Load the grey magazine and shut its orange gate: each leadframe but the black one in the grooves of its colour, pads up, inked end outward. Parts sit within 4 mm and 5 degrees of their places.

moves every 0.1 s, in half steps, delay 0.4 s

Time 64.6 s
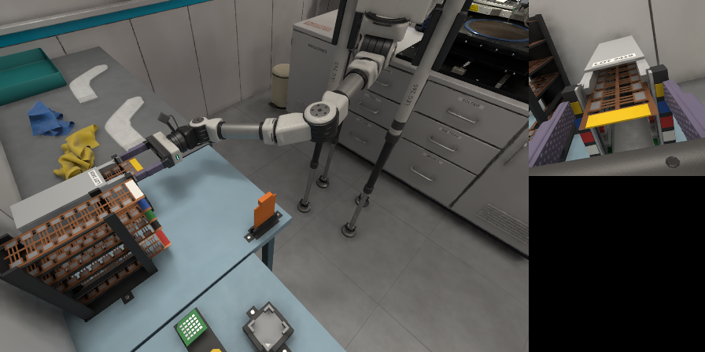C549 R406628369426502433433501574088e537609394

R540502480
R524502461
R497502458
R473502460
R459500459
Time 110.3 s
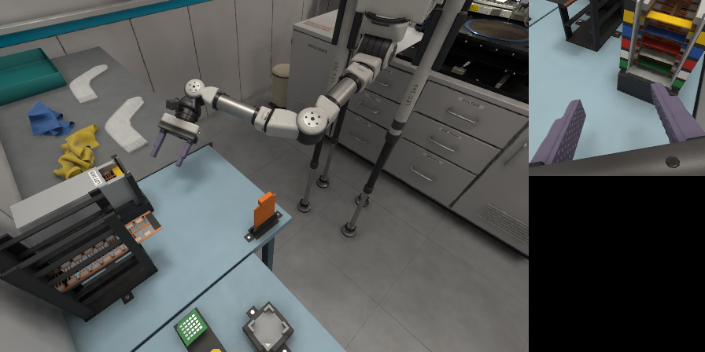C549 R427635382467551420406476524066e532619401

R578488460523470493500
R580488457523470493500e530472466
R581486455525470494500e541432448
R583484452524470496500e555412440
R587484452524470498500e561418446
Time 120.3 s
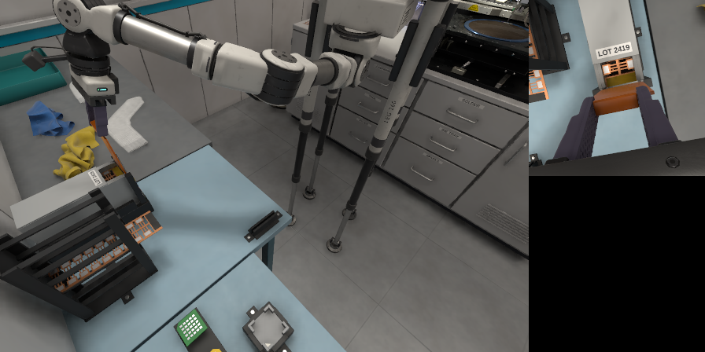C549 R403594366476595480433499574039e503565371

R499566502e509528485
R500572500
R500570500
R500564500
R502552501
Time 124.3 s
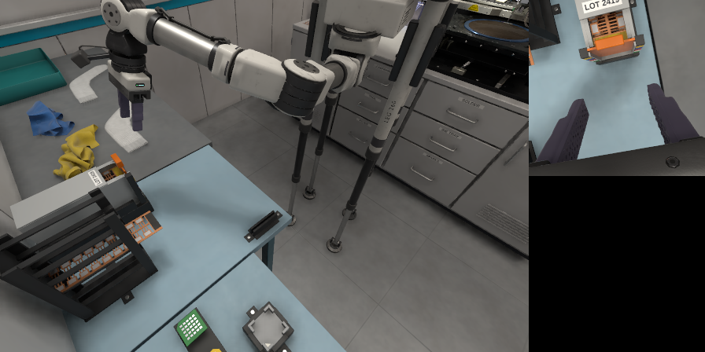C549 R416599378477595480433499574060e513566363

done
